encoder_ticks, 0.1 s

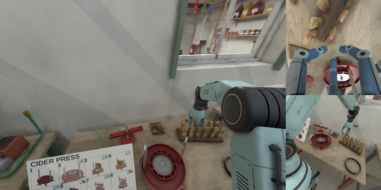R joints 25 23 86 5 61 165, 477 -223 177, 1 -1 -100, -98 21 -2, 32, tips 0 -24 147, 21 12 147, -21 12 146. Torso joints 199. Base. Camera 66 193 693, 85 -16 -50, -18 -98 0
2333,2310,3022,2103,2742,3924,32,0,-24,147,21,12,147,-21,12,146,199,0,0,2048

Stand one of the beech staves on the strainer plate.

2331,2309,3024,2102,2741,3926,33,0,-24,146,21,12,147,-21,12,146,199,7,-21,2048
